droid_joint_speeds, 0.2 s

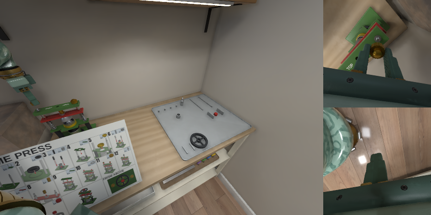R joints -6 13 -26 40 -3 -18 -3, 151 -290 466, 19 -5 -98, 66 -73 17, 0. L joints 96 84 -69 52 127 -137 3, 328 729 1130, -1 1 -100, 25 97 0, 27. Torso joints 370. Base. Head 20 38. Camera 136 30 1419, 74 27 -62, 34 -94 0

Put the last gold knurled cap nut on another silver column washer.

[0.01, 0.00, -0.01, -0.01, 0.01, 0.00, 0.00, 1.00, -0.15, 0.14, -0.05, 0.13, -0.01, 0.27, -0.15, 0.78, 0.000, 0.000, 0.000, 0.00, 0.00, 0.00]
